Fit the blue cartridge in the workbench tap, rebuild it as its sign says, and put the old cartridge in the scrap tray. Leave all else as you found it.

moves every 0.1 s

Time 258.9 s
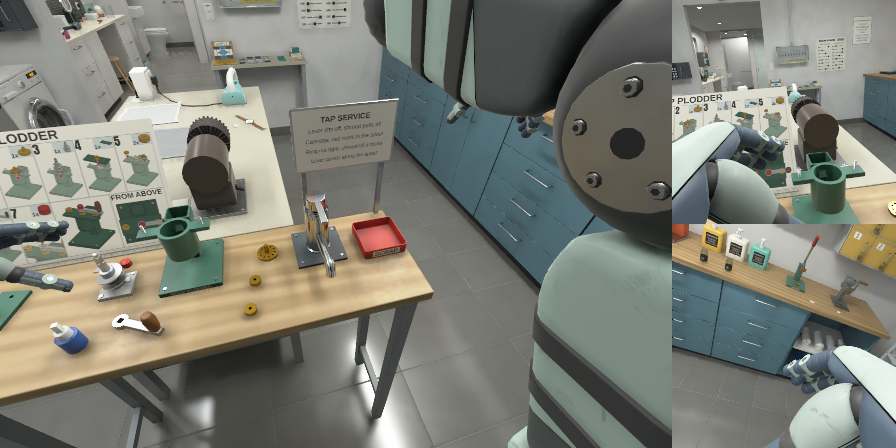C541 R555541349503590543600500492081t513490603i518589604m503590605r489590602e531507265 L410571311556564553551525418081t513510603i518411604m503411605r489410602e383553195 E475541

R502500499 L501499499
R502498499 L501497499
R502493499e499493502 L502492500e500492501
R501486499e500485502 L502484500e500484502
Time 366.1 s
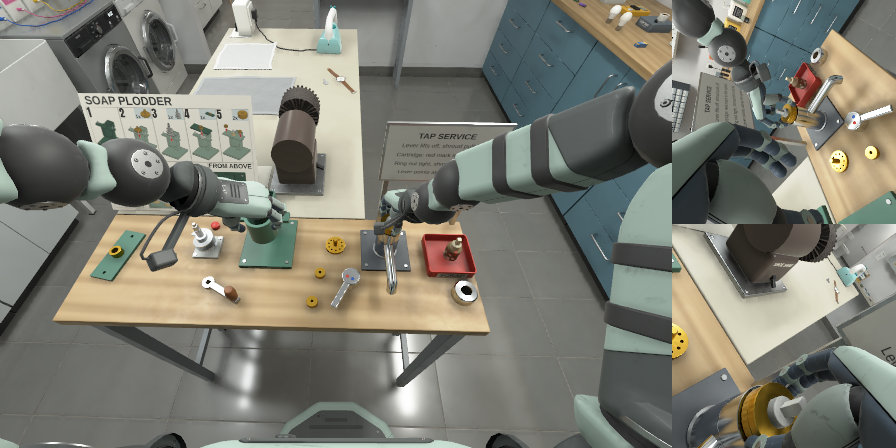C553 R531630343500600499489501599041t512512605i520565605m505567605r491534550e561525287 L469595316493595529403500476040t513487605i520435605m505434605r492467555e417508249 E500553

R499499499500546500500t502515498i499493499m500492499r500500499
R499499499500529500500t501504500i500498500m500498500r500499501
R500499499500511501500t501500500i500501500m500500499
Rt501499500m500500499
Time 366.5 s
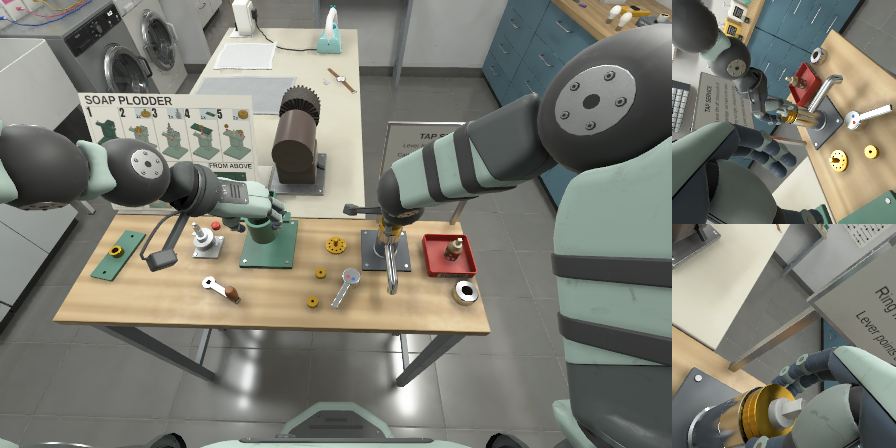C553 R532630344500600500533500595044t511511605i520566606m505568606r491533550e549526288 L469595316493596529403500476040t513487605i520435605m505434605r492467555e417508249 E500553

R501499498500495500500i500501500m500501500
R500499498500479500500t501499500i500501500
R500499499500463500500t500497500i500503500m500503500
R502500499501457500500t500496500i500505500m500504500r500500502
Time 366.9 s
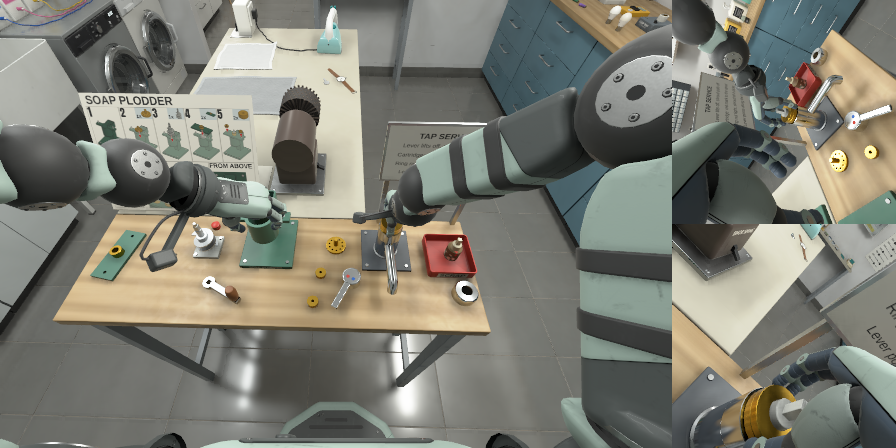C553 R531630344500600499512500599046t512510605i520568606m505570606r491533550e557525287 L469595316493595529403500476040t513487605i520435605m505434605r492467555e417508249 E500553

R503500498501456500500i500504500r500500503
R503500498501456500500t501499500m501500500r500500504
R502499499501456500500
R501499499501455500500
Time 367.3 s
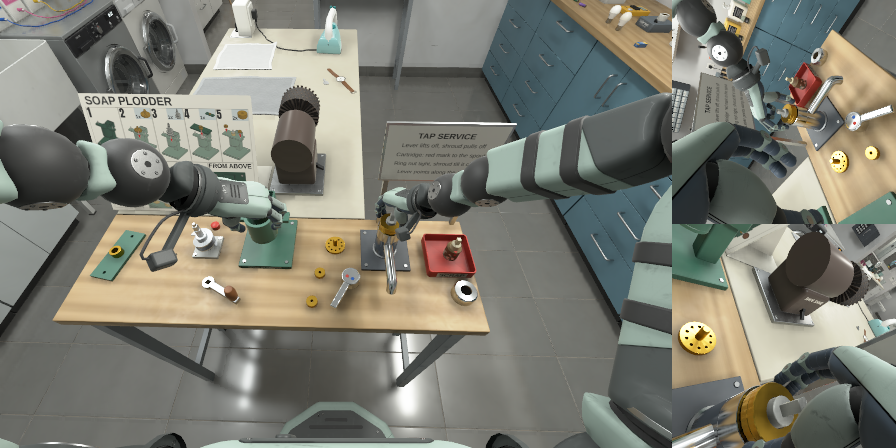C553 R531630343500600500441500581052t512507605i520572606m505572605r491533554e573528287 L469595316493595529403500476040t513487605i520435605m505434605r492467555e416508249 E500553

R500500499501455500500t500501500i500499500m500498500r500501501
R501500498501456500500t500504500i500496500m500495500
R501500498501460499500m500495500
R501500498500476499500t500504500i500495500m500495500
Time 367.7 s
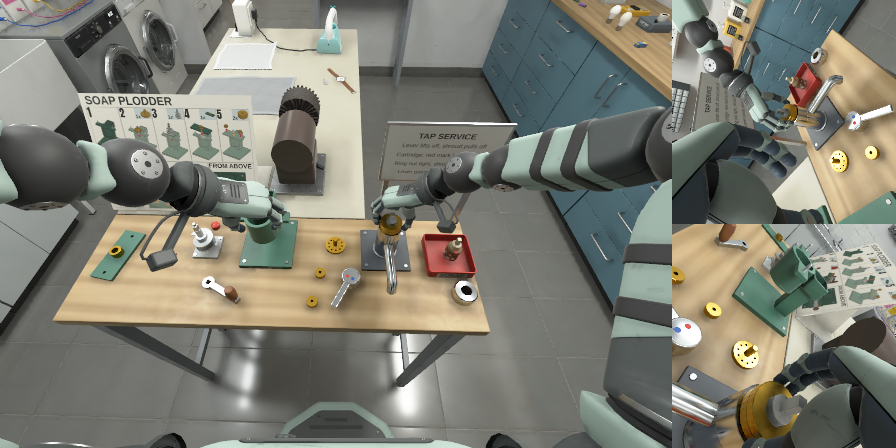C553 R532630343500600500406500535048t513509605i520570606m506569605r491534555e576535291 L469595316493595529403500476040t513487605i520435605m505434605r492467555e417508249 E500553

Rt500504500i500495500m500500499
R500499498500499500500t500499500i499500500m500499500
Rt500508499i499497499m500495499
Rt501516498i499493499m500491499r500500497
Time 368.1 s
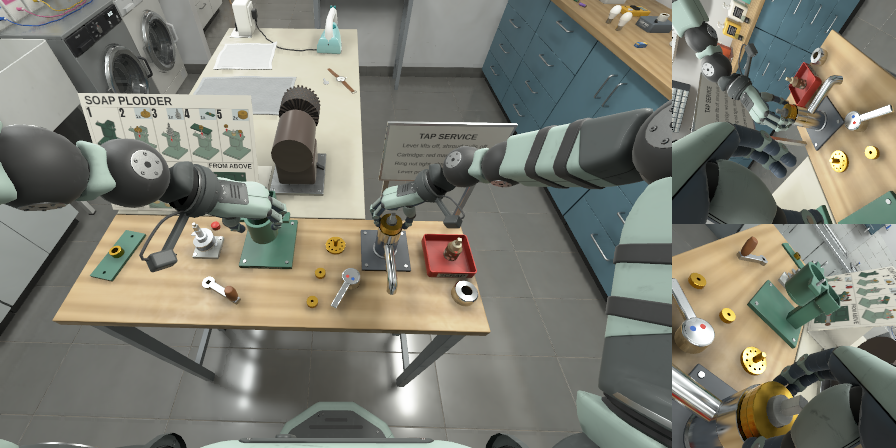C553 R532630343500600500402500521045t513510605i519568605m505568605r491534555e576535291 L469595316493595529403500476040t513487605i520435605m505434605r492467555e417508249 E500553

R500500498500503500500t502524495i499488498m500487497
R500500499500513500500t503534490i499483497m499482495e505497496
R500499499500523501500t503535489i499483497m499482494r500500498
R500499499500527501500t503537488i499481496m499480494r500500498
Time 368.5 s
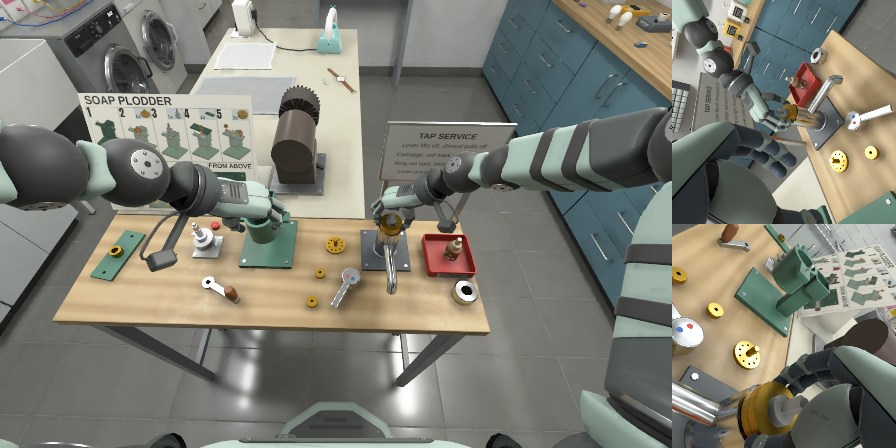C553 R531630343500600500408500538041t512513604i520566605m505567605r491534552e577534290 L469595316493595529403500476040t513487605i520435605m505434605r492467555e417508249 E500553

R499499500500527500500i498481496r500500498
R499499500500524500500t506536487r500500498
R500499500500520500500
R500499501500519500500t510537487m499479493r500501498
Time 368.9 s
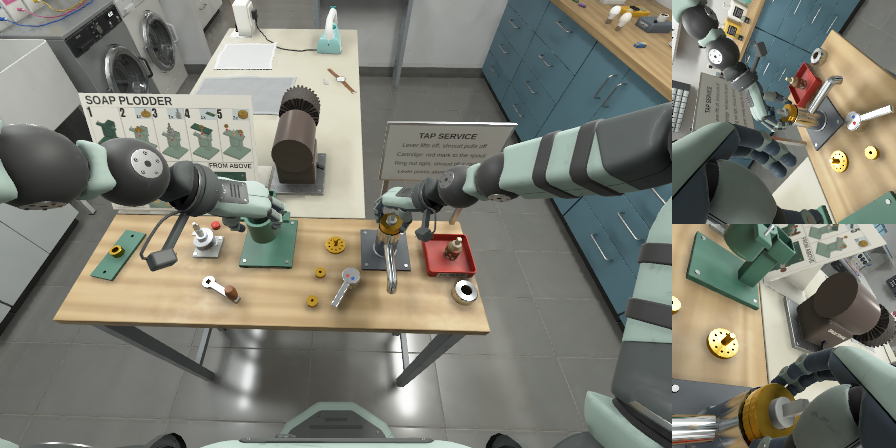C553 R531630343500600500425500566040t508513604i521564605m505567605r491534550e576530288 L469595317493595529403500476040t513487605i520435605m505434605r492467555e417508250 E500553

R501499501500517500500
R501499500500513500500
R501499500500509500500t511537487r500501499
R501499500500507500500
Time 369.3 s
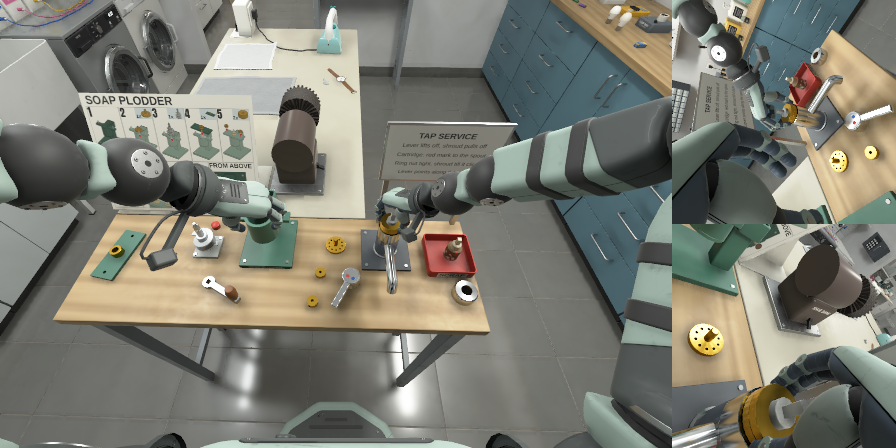C553 R531630343500600500441500581040t508512604i521564605m506566605r491535548e574528287 L469595317493595529403500476040t513487605i520435605m505434605r492467555e417508249 E500553

R501499500500507500500
R500499500500507500500
R500499499500508500500
R500499499500512500500
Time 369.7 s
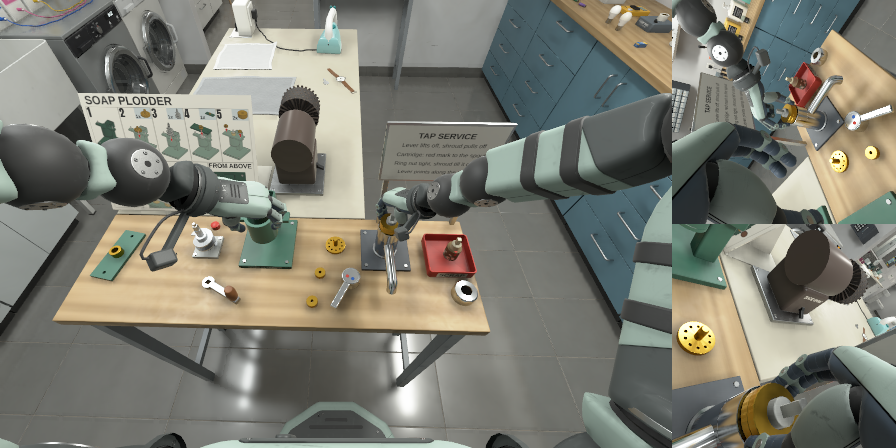C553 R531630343500600500449500586040t512512604i520564605m505566605r491536547e572527287 L469595316493595529403500476040t513487605i520435605m505434605r492467555e417508249 E500553

R500499499500515500500
R500499499500513500500
R500499499500509500500
R500499499500507500500t509538487m499480493r500500499
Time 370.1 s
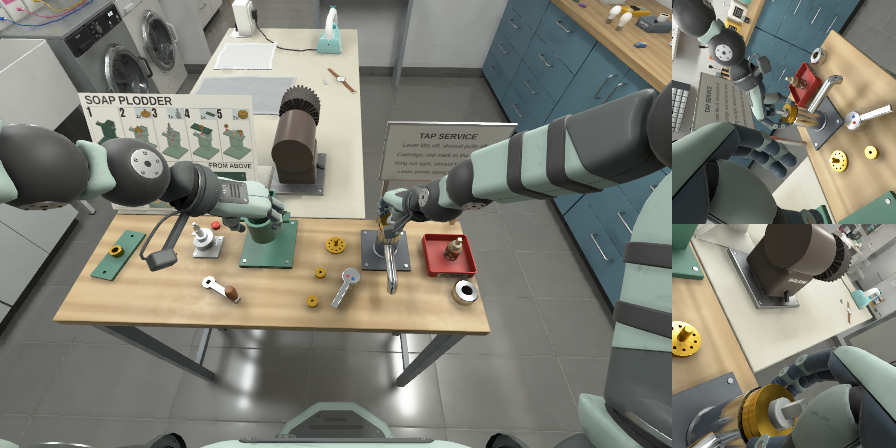C553 R531630343500600500466500594040t510512604i520564605m505566605r491536547e568526287 L469595316493595529403500476040t513487605i520435605m505434605r492467555e417508249 E500553

R501499499500507500500
R501499499500507501500
R501499499500507500500
R501499499500507500500t511538486
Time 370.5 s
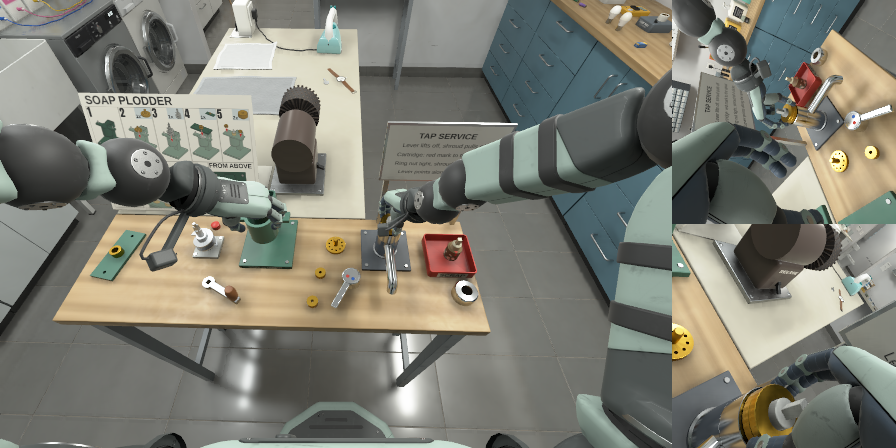C553 R531630343500600500475500597040t510512604i521564605m505566605r491536547e565526287 L469595316493595529403500476040t513487605i520435605m505434605r492467555e417508249 E500553

R501499499500499500500
hold
hold
hold
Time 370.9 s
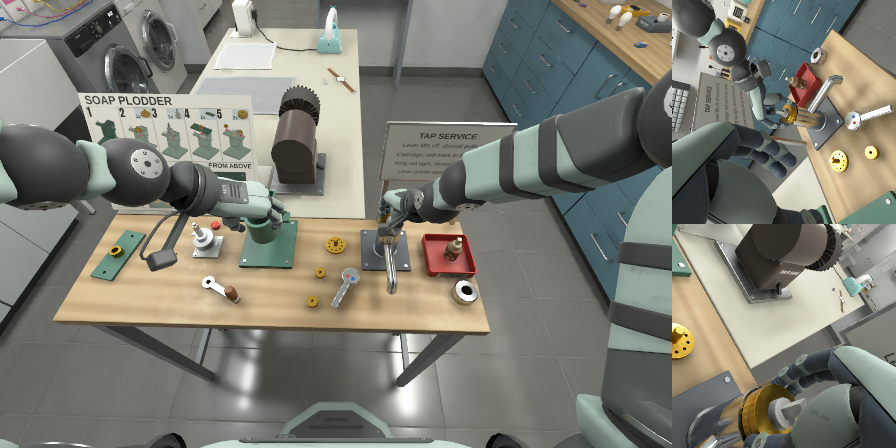C553 R531630343500600500473500596040t513512604i521564605m505566605r491536547e566526287 L469595316493595529403500476040t513487605i520435605m505434605r492467555e417508249 E500553

hold
Rt507533490i497486497m499483495
Rt503514498i499494499m500492498
Rt500499500i501500500m501500500
Ri501500500m500501500
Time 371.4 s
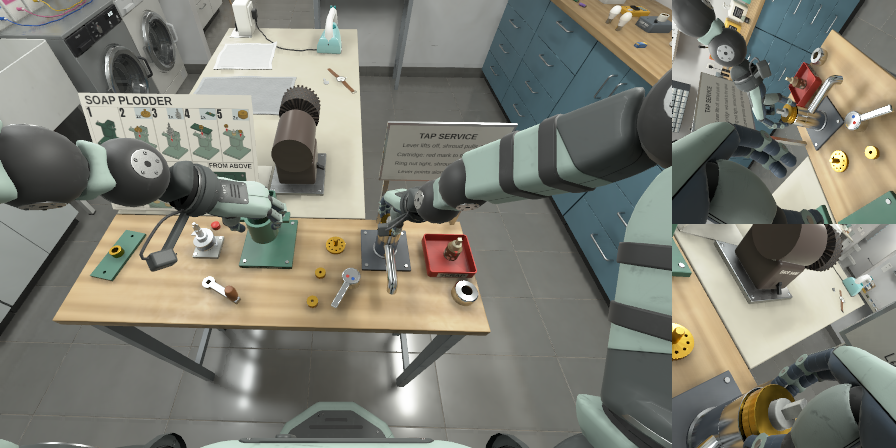C553 R531630343500600500473500596042t513511605i521564605m506567605r491536547e566526287 L469595316493595529403500476040t513487605i520435605m505434605r492467555e417508249 E500553

Ri500501500
Rt501500500m499501500
Rt501499500i499502500m500502500
Rt501495500i499506500m500506500r500499502
Rt500493500i499510500m500508500r500499504
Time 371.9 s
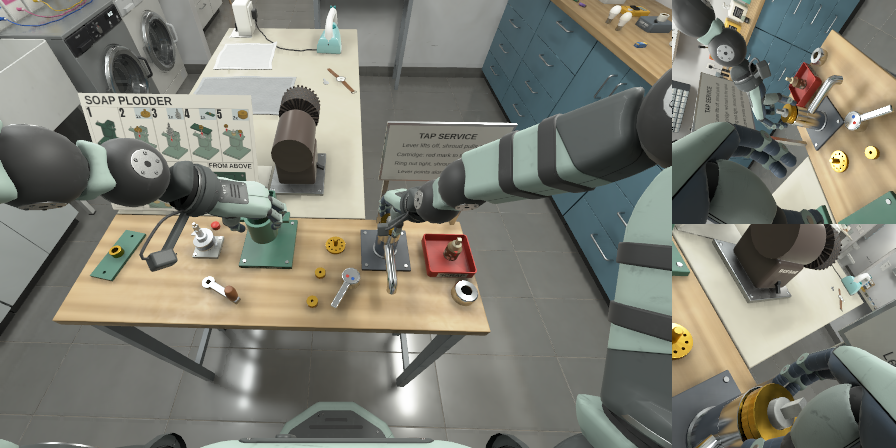C553 R531630343500600500474500597051t513507605i520570605m505572606r491535548e566526287 L469595316493595529403500476040t513487605i520435605m505434605r492467555e417508249 E500553

Rm500507500r500500505
Rt499498500i500503500m500503500r500499505
Rm500500499r500499504
Rt500501500m500498500r500499503
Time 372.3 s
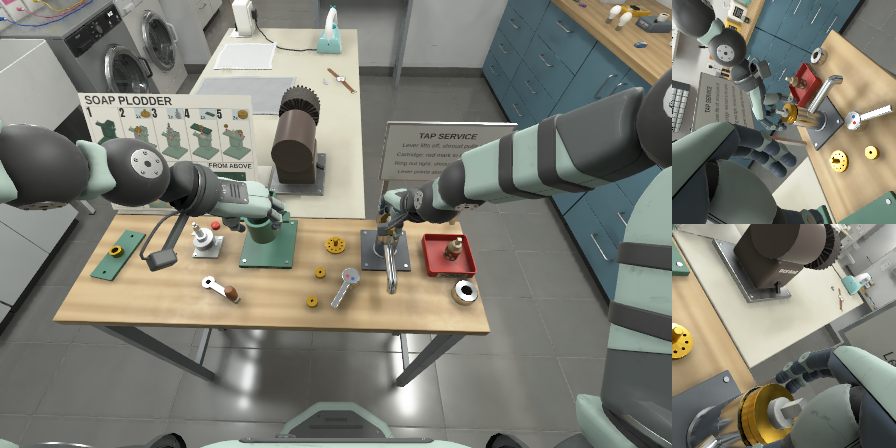C553 R531630343500600500474500597060t513503605i520575605m505576605r491534553e566525287 L469595316493595529403500476040t513487605i520435605m505434605r492467555e417508249 E500553

R500491498
R500480498r500500501
R501471498501495499500r500500501
R502468497503489498500t500499500i500501500m500501500
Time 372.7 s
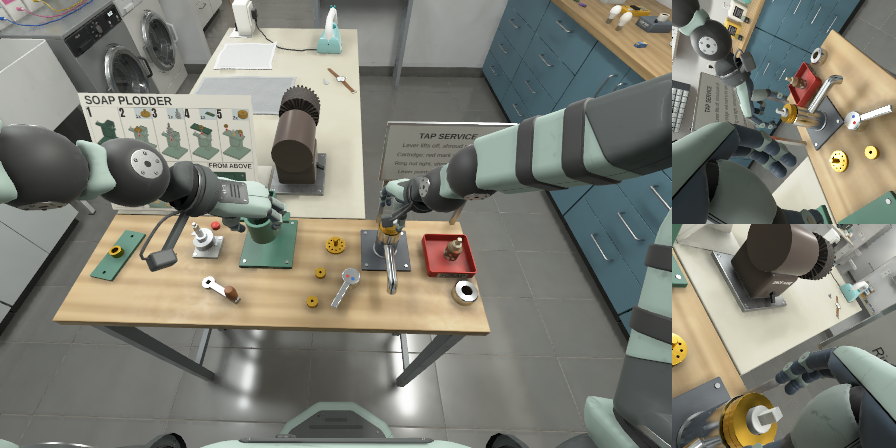C553 R531621343501600501469500595059t513504605i520575606m505575606r491534555e567521283 L469595316493595529403500476040t513487605i520435605m505434605r492467555e417508249 E500553

R512476490504486497500t500496500i500504500m500504500
R524487483504484496500
R532497478503483496500
R534504476503483496500t500499500
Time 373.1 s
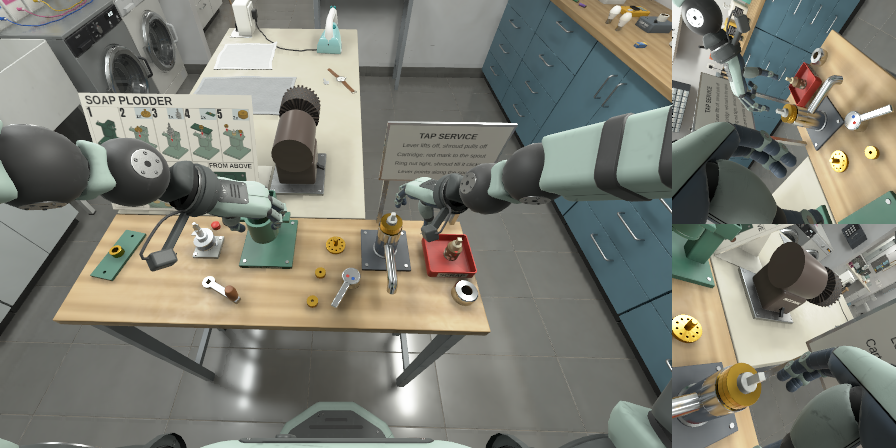C553 R542616336506600507447497585066t513500605i520579606m505578606r491534555e578517274 L469595317493595529403500476040t513487605i520435605m505434605r492467555e417508249 E500553

R533511476504482496500
R531518477505482496500
R530523477504482496500
R529526478504482495500
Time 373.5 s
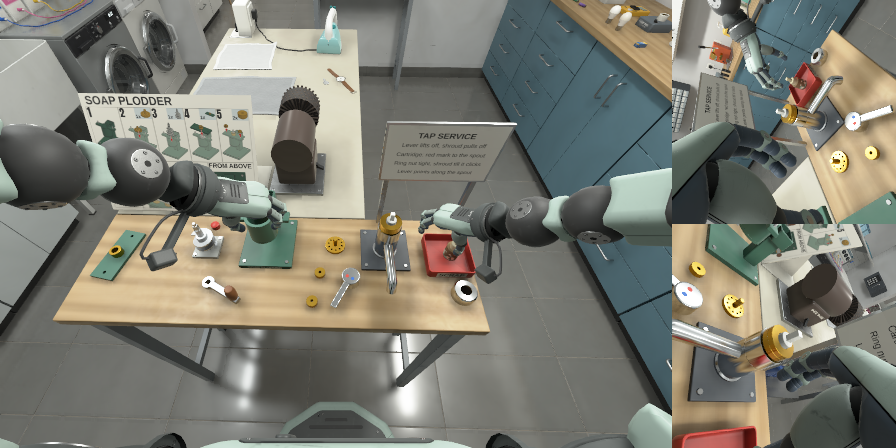C553 R555625327508599515425496567066t513500605i520579606m505579605r491534555e594522269 L469595317493595529403500476040t513487605i520435605m505434605r492467555e416508249 E500553

R529527479504482495500e531523493
R529526478504482495500
R529526478504482495500
R528525479504483496500
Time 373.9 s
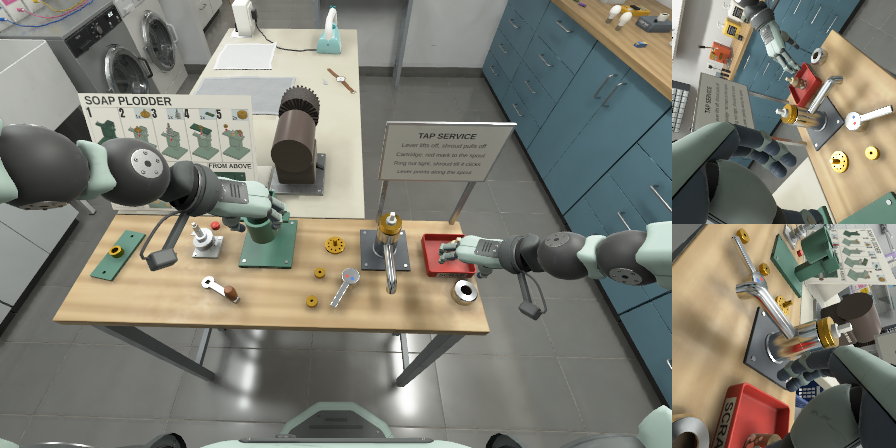C553 R568637318508597523410498544066t513500605i520579606m505579605r491534555e606531265 L469595317493595529403500476040t513487605i520435605m505434605r492467555e416508250 E500553

R523520483504484496500
R516514487503485496500
R508507493502490497500
R502502497
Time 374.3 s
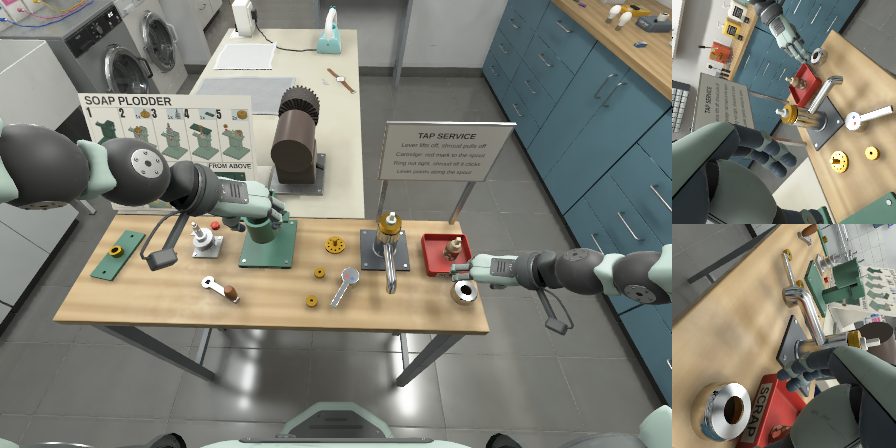C553 R574642314507596528404500527066t513500605i520579606m505579605r491534555e610536264 L469595317493595529403500476040t513487605i520435605m505434605r492467555e416508250 E500553

hold
hold
hold
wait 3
R498499499
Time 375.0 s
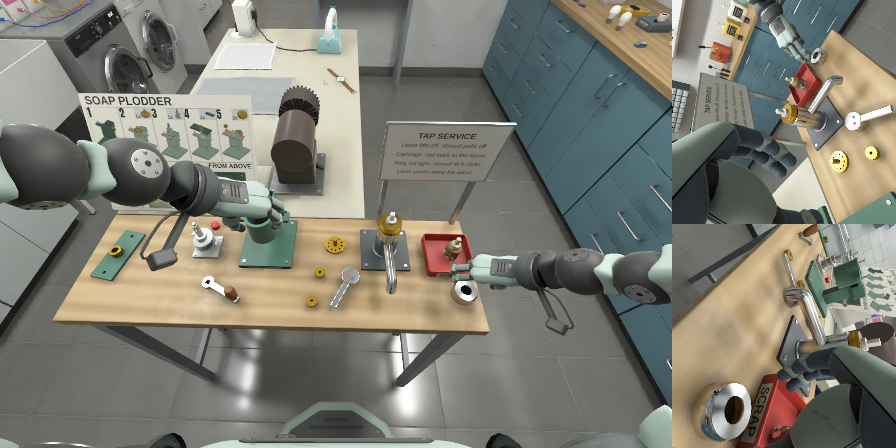C553 R574642314508596528404500527066t513500605i520579606m505579605r491534555e610536264 L469595317493595529403500476040t513487605i520435605m505434605r492467555e416508250 E500553

hold
hold
R500499499
R500503499
R500513498
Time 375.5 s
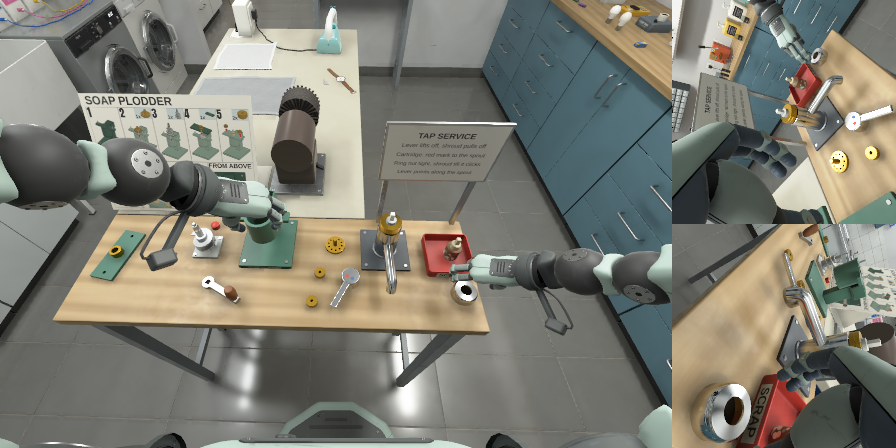C553 R574643314508596528404500527066t513500605i520579606m505579605r491534555e610536264 L469595317493595529403500476040t513487605i520435605m505434605r492467555e416508250 E500553

R500521498t500503500i500498500m500498500
R500523498t500505500i500496500m500495500
R500521498i500496500
R500518498t500505500i500496500m500495500
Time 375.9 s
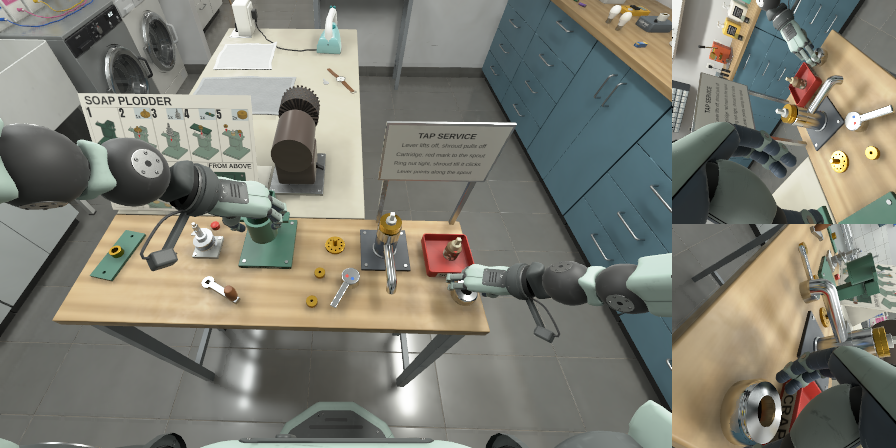C553 R574652313508596528404500527059t513504605i520575606m505575606r491534555e612544269 L469595317493595529403500476040t513487605i520435605m505434605r492467555e416508249 E500553

R500513499t500505500i500496500m500495500
R499506499i500496500m500495500
R499501499t500504500i500496500m500495500
Rt500499500i500496500m500500499
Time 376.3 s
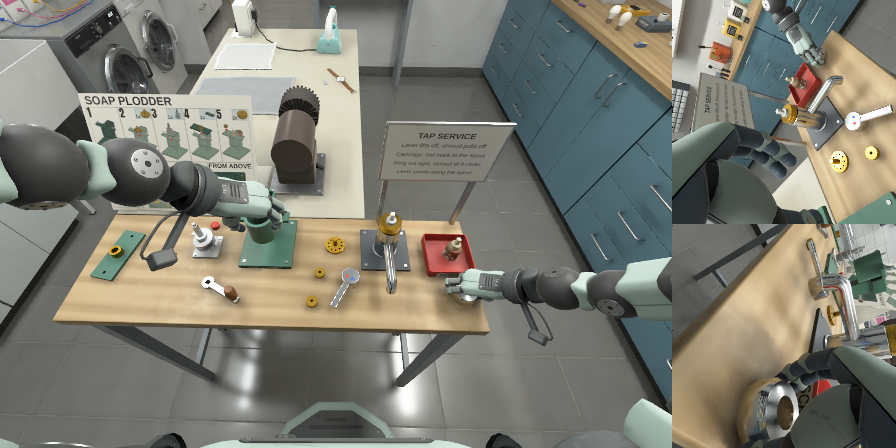C553 R574656314507596528404500527051t513507605i520571606m505571606r491534555e612548270 L469595317493595529403500476040t513487605i520435605m505434605r492467555e416508249 E500553

Rt500502500i499500500m500499500
Rt501511500i499497500m500495499r500500499
Rt501520498i499493499m500491498r500500497
Rt501523497i500490499m500489498
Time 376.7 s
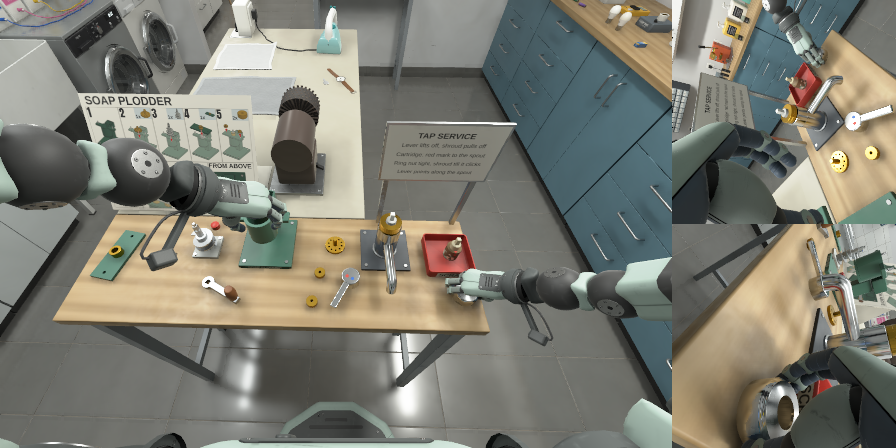C553 R574656314507596528404500527049t513509605i519570605m505570605r491534554e612548270 L469595317493595529403500476040t513487605i520435605m505434605r492467555e416508250 E500553

Rt501521497r500500498
R499495499t501522496i499489499m500488497r500500498
R499485499r500500498
R498476500r500500498
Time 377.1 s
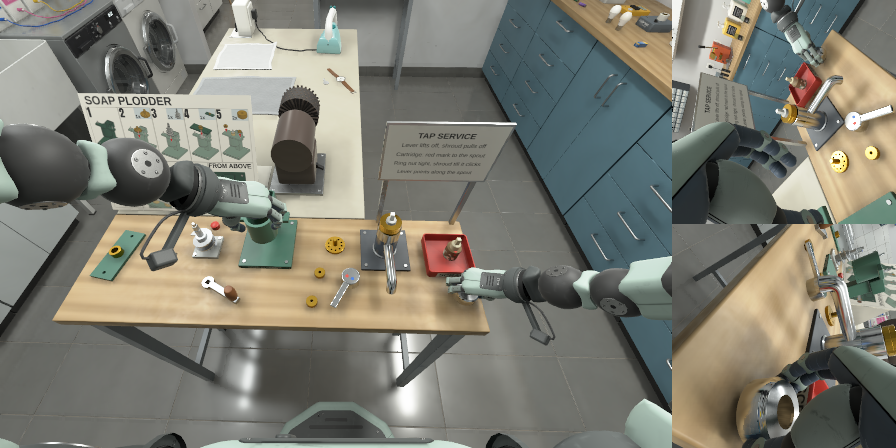C553 R574655314508596528404500527048t513509605i520570605m505570605r491534552e612545269 L469595317493595529403500476040t513487605i520435605m505434605r492467555e416508249 E500553

R494471503
R487469507m500488498r500501498e491478494
R478467514e486478500
R471465520e481478505
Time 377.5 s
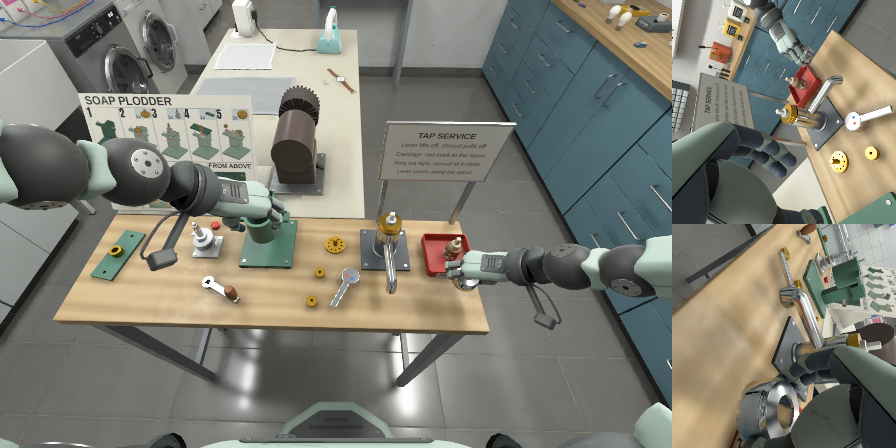C553 R569640317508596528404500527048t513509604i520570605m505570605r491535549e607535267 L469595317493595529403500476040t513487605i520435605m505434605r492467555e416508250 E500553

R467464522r500501498
R467464522
R467464521
R467465522
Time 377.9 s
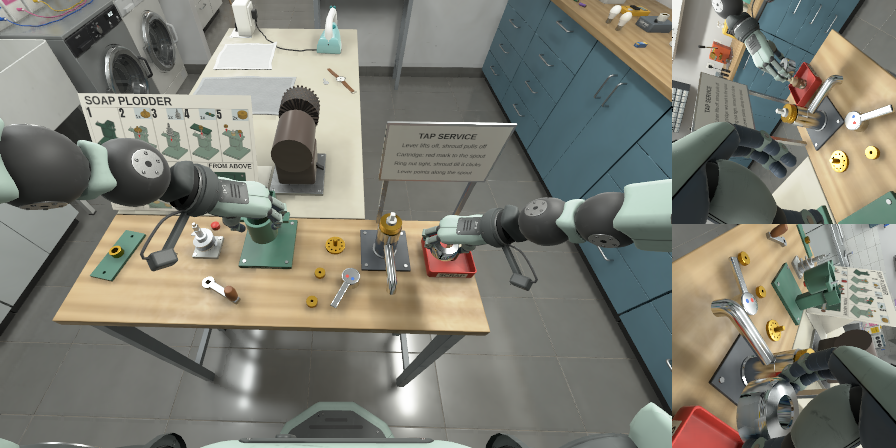C553 R555625327509596528404501527048t513509604i520570605m505570605r491536547e597525269 L469595317493595529403500476040t513487605i520435605m505434605r492467555e417508249 E500553

R466470522500499501500
R464477524
R463487525
R466496524
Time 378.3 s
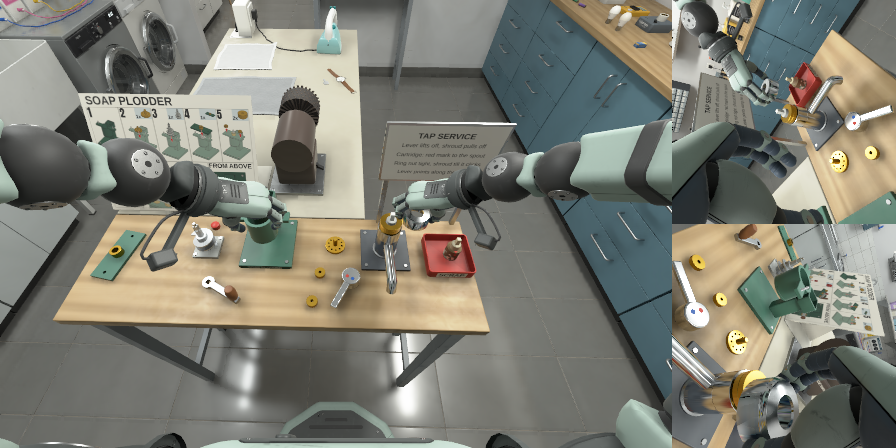C553 R539615338508596528404500527048t513509604i520570605m505570605r491536547e586521275 L469595317493595529403500476040t513487605i520435605m505434605r492467555e417508250 E500553

R475503517
R485508509
R494512503
R499515500
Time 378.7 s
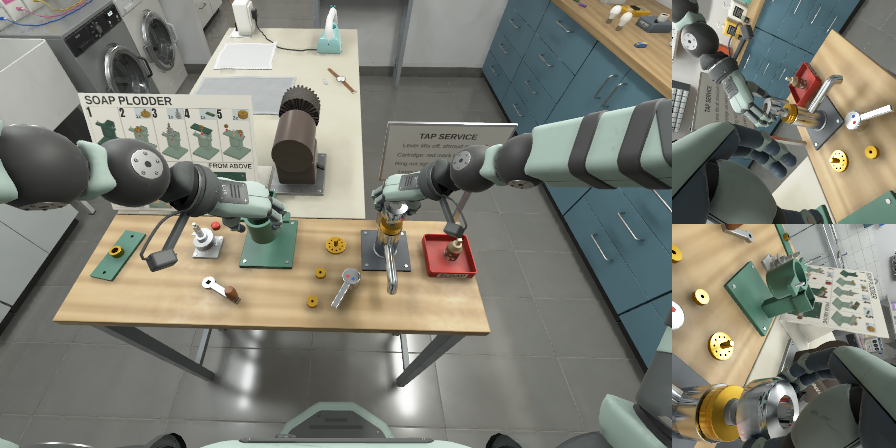C553 R532619343508596528404500527048t513509604i520570605m505570605r491536547e580524281 L469595316493595529403500476040t513487605i520435605m505434605r492467555e417508249 E500553

R501516499
R500513499
R500506499
R500501499
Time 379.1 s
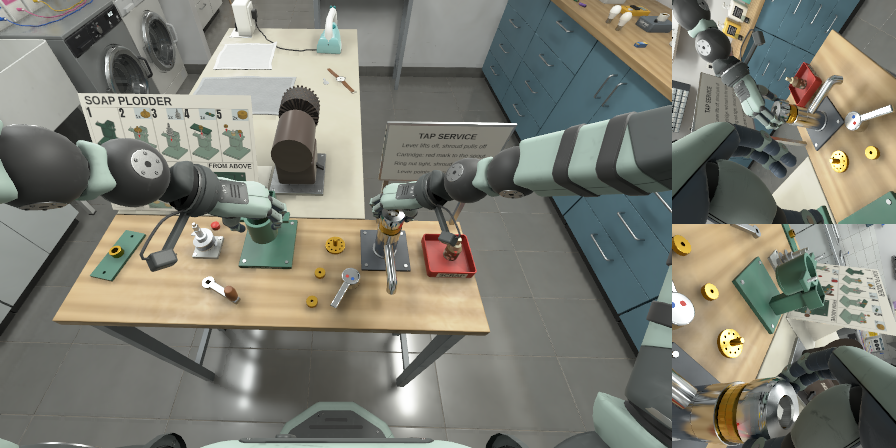C553 R531624343508596528404500527048t513509604i520570605m505570605r491536547e579527284 L469595316493595529403500476040t513487605i520435605m505434605r492467555e417508249 E500553

hold
hold
hold
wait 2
R500500498
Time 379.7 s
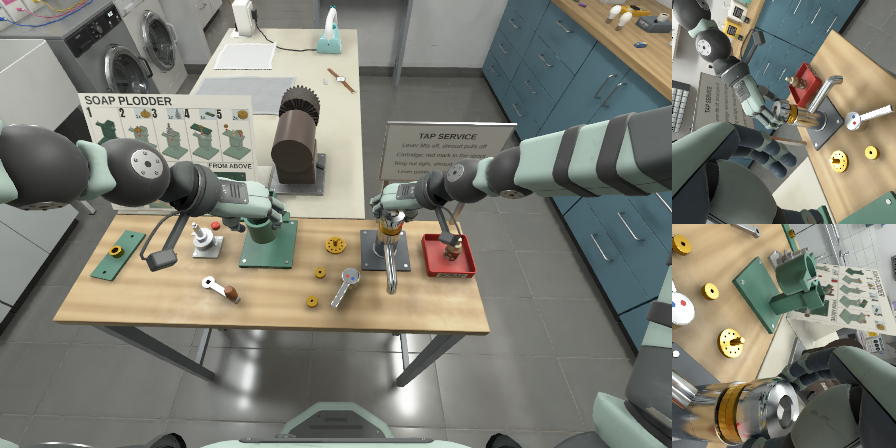C553 R532624343508596528404500527048t513509604i520570605m505570605r491536547e579527284 L469595316493595529403500476040t513487605i520435605m505434605r492467555e417508249 E500553

R501501497
R501503498
R500505499
R500505499
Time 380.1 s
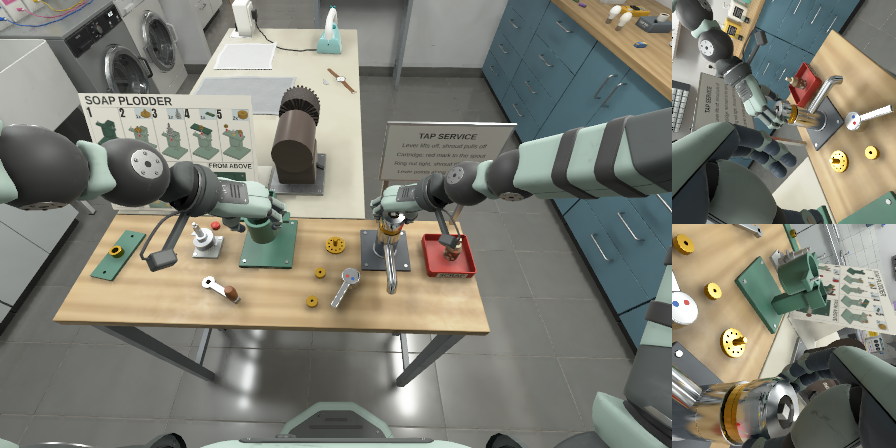C553 R532625343508596528404500527048t513509604i520570605m505570605r491536547e580528285 L469595316493595529403500476040t513487605i520435605m505434605r492467555e417508249 E500553

R500504499
R500504499
R500504499
R501505499
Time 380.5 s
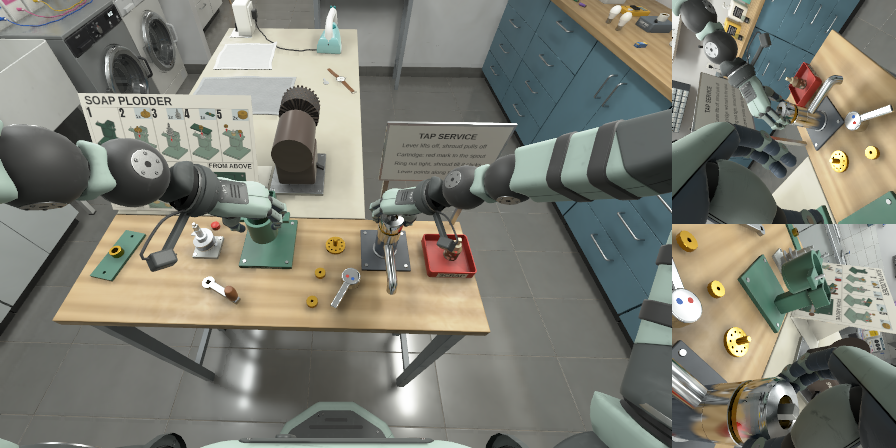C553 R532628343508596528404500527048t513509604i520570605m505570605r491536547e579530286 L469595316493595529403500476040t513487605i520435605m505434605r492467555e417508249 E500553

R501505499
R500504499
R500503498
R500502498
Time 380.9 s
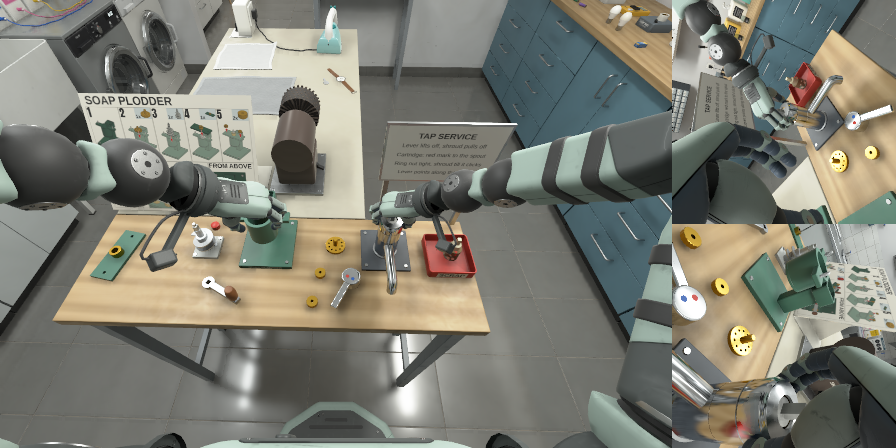C553 R532630343508596528404500526048t512509604i520570605m505570605r491536547e579531287 L469595316493595529403500476040t513487605i520435605m505434605r492467555e417508249 E500553

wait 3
Rt502513499i500493500m499492499
Rt500502500i500499500m500499500
Rt500499500i500501500m500501500
hold
Ri500501500m500501500
R501500499t500499500i500501500
Rt500496500i500504500m500504500
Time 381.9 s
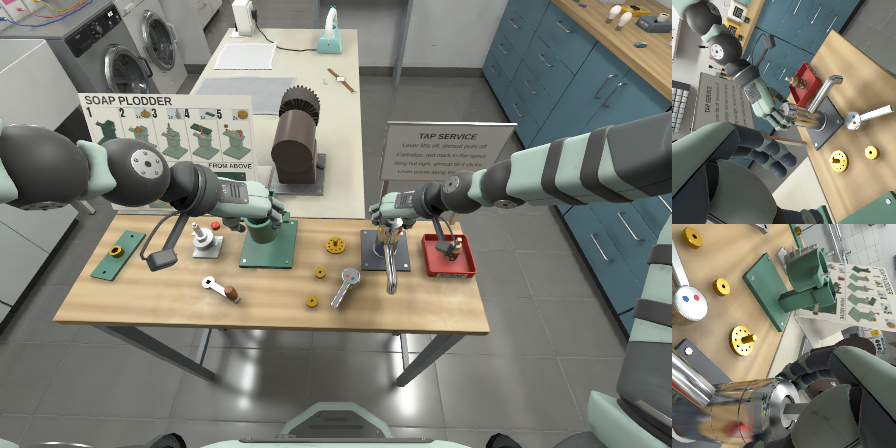C553 R532630343508596528404500526053t512507604i520573605m505572605r491536547e579531287 L469595316493595529403500476040t513487605i520435605m505434605r492467555e417508249 E500553

Rt500496500i500505500m501505500
Ri500503500m500503500
Rt501499500i500499500m500500499r500499504
R500497499499501500500m500499500r500498505
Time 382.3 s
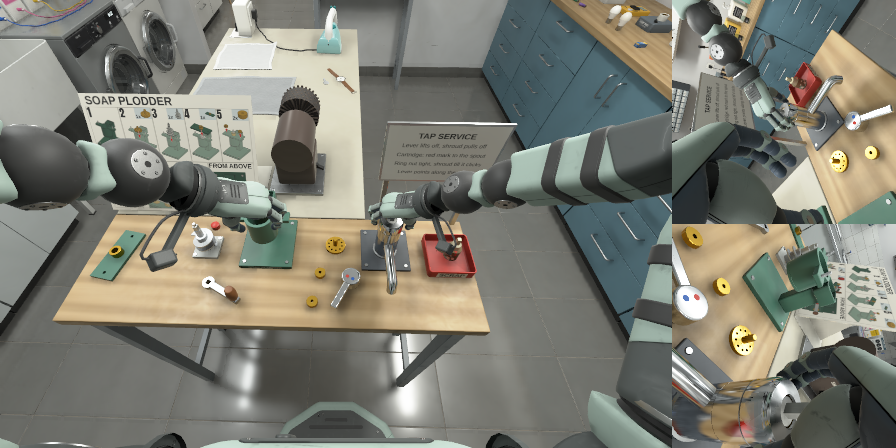C553 R532630343508596528404500527060t512503604i520576605m505576605r491535548e579531287 L469595316493595529403500476040t513487605i520435605m505434605r492467555e417508249 E500553

R500492500495500501500r500498505
R500488501490500503500t500503500i500498500m500497500r500499505
R501485501486500505500t500507500i500495500m500494500
R501485501485500505500t500510500i500492500m500491500
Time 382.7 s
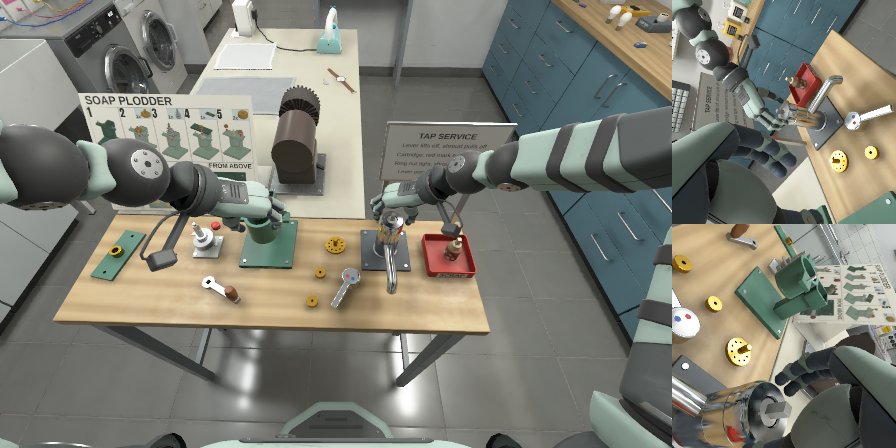C553 R532625343503599512404500527051t512508604i520571605m505571605r491533555e580531286 L469595316493595529403500476040t513487605i520435605m505434605r492467555e417508249 E500553

R502489500487499504500t500511500i500490500m500490500
R501493500491500502500t500501500i500499500m500499500
R500496499495500501500t501507499i500497499m500497499r500500499
Rt500501500i500497500m500498500r500501500
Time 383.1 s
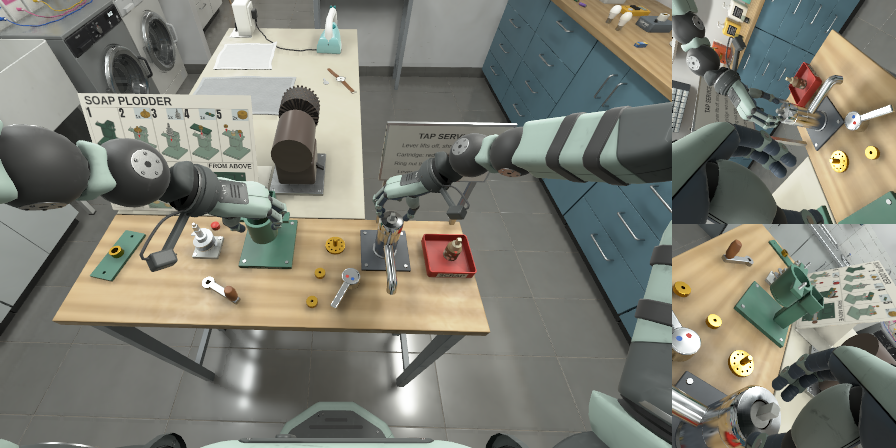C553 R532622343500600499404500527037t513516604i520565605m505565605r491534555e581532287 L469595316493595529403500476040t513487605i520435605m505434605r492467555e417508249 E500553

Rt500504500i500495500m500495500
Ri500496500r500500501
Rt500507499r500499500
R500501499t500501500m500499500
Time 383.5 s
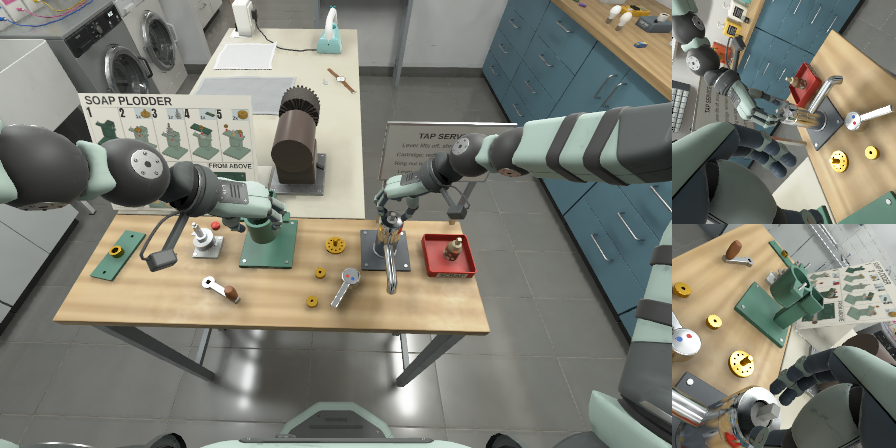C553 R532622343500600500404500527029t513519604i520561605m505561605r491534555e581532287 L469595316493595529403500476040t513487605i520435605m505434605r492467555e417508249 E500553

R500503499t500504500i500498500m500498500
R500504499t500498500i500501500m500500501
R500505499t500498500i500500501
R500505499
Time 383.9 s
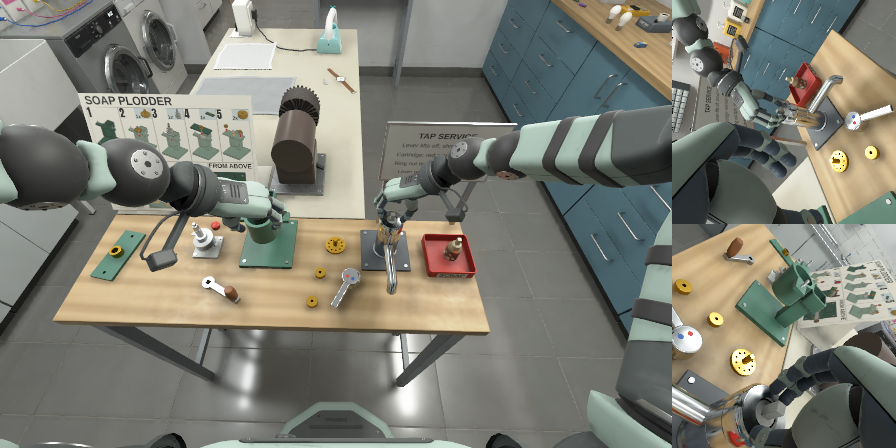C553 R532624343500600500404500527029t513519604i520560606m505560605r491533555e581533288 L469595316493595529403500476040t513487605i520435605m505434605r492467555e417508249 E500553

R500506499
R501508499m500501500
R502510499i500501500m500501500
R502513499t500500501
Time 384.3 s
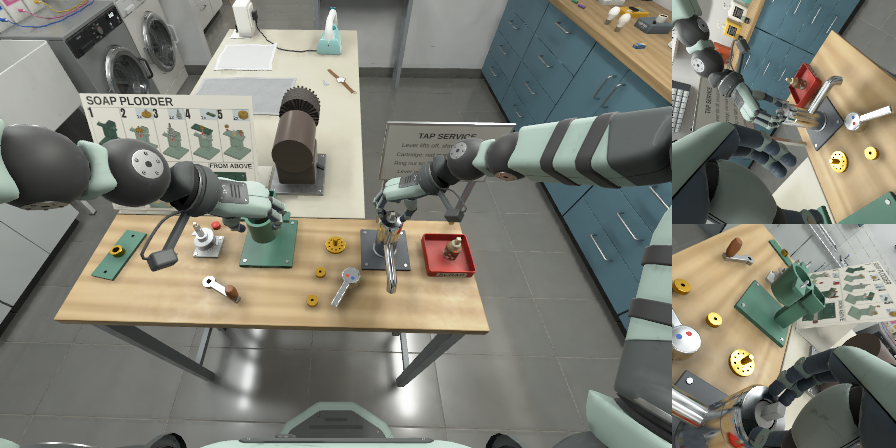C553 R532625344499600501404499527029t513518604i520559605m505560605r491533555e581534290 L469595317493595529403500476040t513487605i520435605m505434605r492467555e417508251 E500553

R502515498i500501500
R502517498t500501501
R502520499i500502500
R503522499
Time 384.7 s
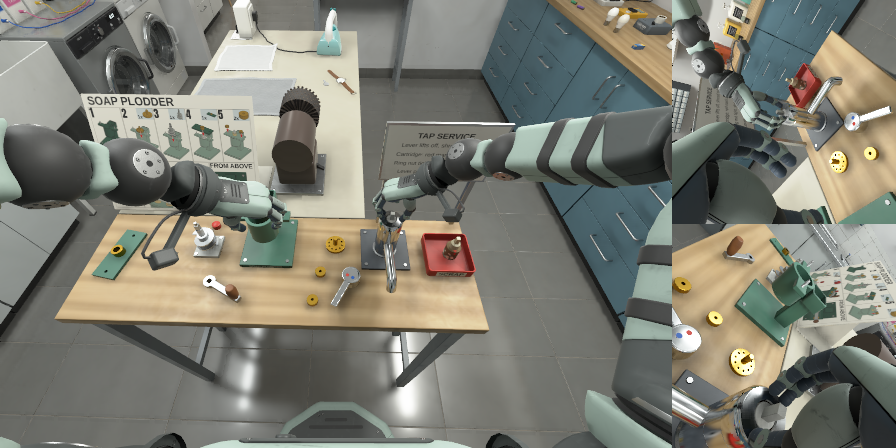C553 R531625345500600501404500527029t512517604i520559605m505560605r491533555e580535291 L469595318493595529403500476040t513487605i520435605m505434605r492467555e417509252 E500553

R501501502500500500500
hold
hold
hold
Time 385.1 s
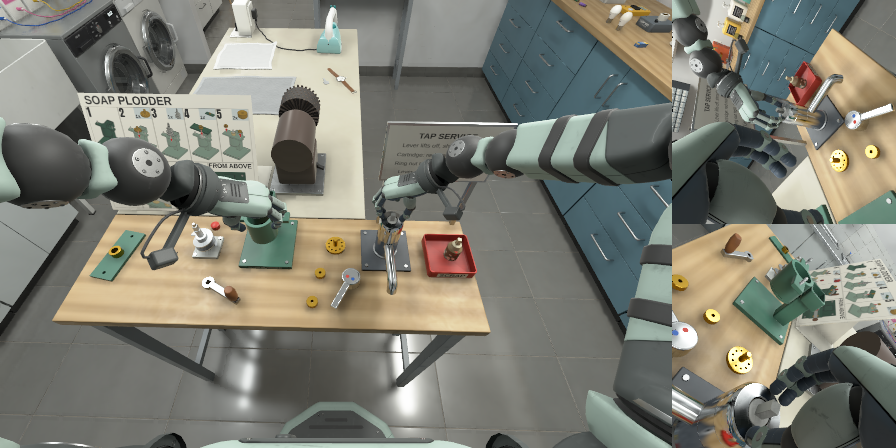C553 R531624344501600501404500527030t514518605i520561605m505561605r491533555e580533288 L469595317493596529403500476040t513487605i520435605m505434605r492467555e417508249 E500553

R501502496500500501500
Rt498501499
R500499498t499501499
R500490499
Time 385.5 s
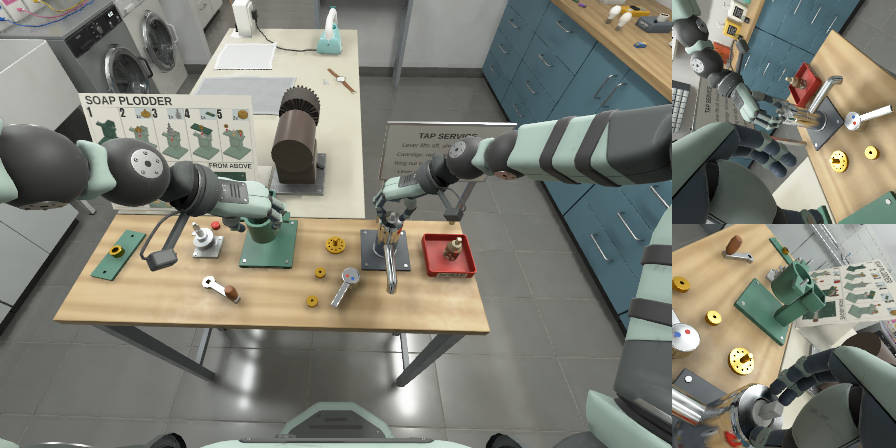C553 R532624344500600501404500527029t512519604i520561605m505561605r491533555e580534289 L469595317493595529403500476040t513487605i520435605m505434605r492467555e417508250 E500553

R497480497t500497500i500502500m500502500
R490477489502503499500t501493500i500506500m500506500
R482482481504506498500t501490500i500509500m500509500
R473493472505508498500t500489500i500510500m500510500
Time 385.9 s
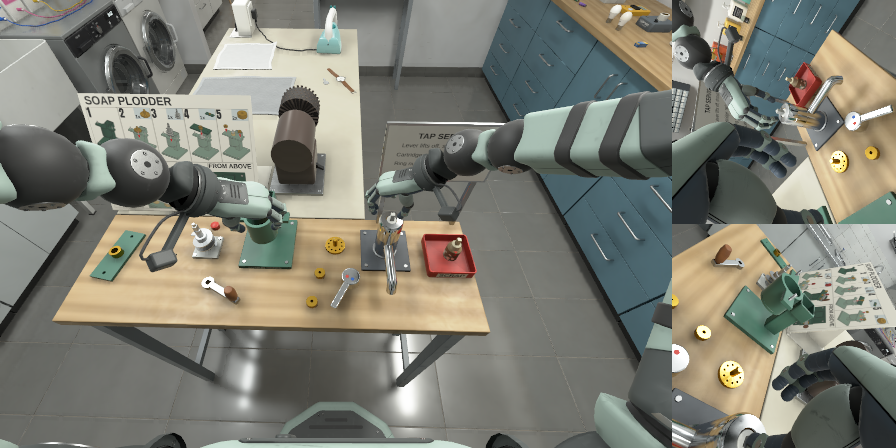C553 R526616339502600505406500533044t513512604i520568605m505568605r491533555e579526283 L469595316493595529403500476040t513487605i520435605m505434605r492467555e416508249 E500553

R468504468506510497500t500492500i500507500m500507500
R467514468507513496500i500504500m500504500
R470522471507514495500
R476528476507514495500
